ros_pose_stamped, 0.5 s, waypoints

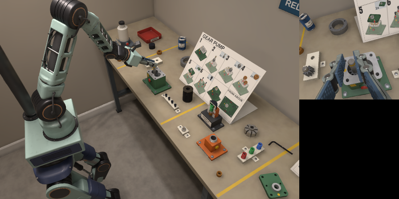R 558 253 1010, 78 13 -61, 16 -99 0, 22. Base. Camera 200 -762 1805, 21 67 -71, 93 -36 -6
pose: {position: {x: 0.5580, y: 0.2531, z: 1.0104}, orientation: {x: -0.896, y: -0.071, z: -0.438, w: 0.037}}
gripper: {position: 0.0220}
base: {forward: 0.0000, left: 0.0000, turn_left: 0.000}

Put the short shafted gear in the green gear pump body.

pose: {position: {x: 0.5717, y: 0.3229, z: 1.0396}, orientation: {x: -0.899, y: -0.183, z: -0.391, w: 0.080}}
gripper: {position: 0.0320}
